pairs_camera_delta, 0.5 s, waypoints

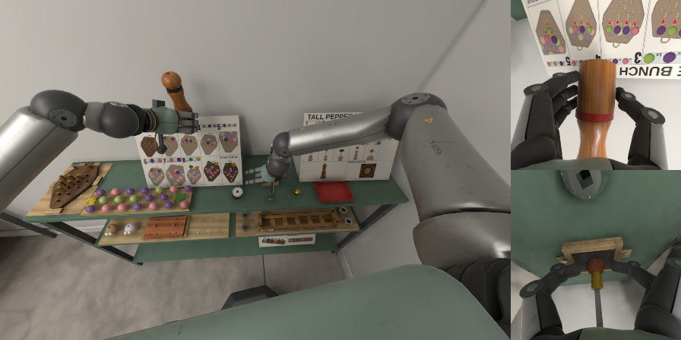R 62 36 777, -6 24 97, -100 1 -6, 39, tips 0 -29 129, 23 103 129, 0 27 131, -23 103 129. L -242 -172 588, 25 -27 93, -96 -22 19, 52, tips 0 36 145, 23 -31 146, 0 -33 146, -23 -30 146. Base. Camera 636, 0 -65 -76

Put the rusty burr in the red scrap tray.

R: position x=+0 y=-7 z=+15 rotation rx=+0.1 ry=-0.1 rz=+0.0 grip=-15 thumb thumb_x=+0 thumb_y=+5 thumb_z=+0 index index_x=+0 index_y=+0 index_z=+0 middle middle_x=+0 middle_y=-10 middle_z=+0 ring ring_x=+0 ring_y=-1 ring_z=+0 | L: position x=+0 y=+0 z=-1 rotation rx=+0.0 ry=+0.0 rz=+0.0 grip=-15 thumb thumb_x=+0 thumb_y=-29 thumb_z=-7 index index_x=+0 index_y=+15 index_z=-3 middle middle_x=+0 middle_y=+16 middle_z=-3 ring ring_x=+0 ring_y=+13 ring_z=-3 | base forward=+0 left=+0 turn_left=+0.0
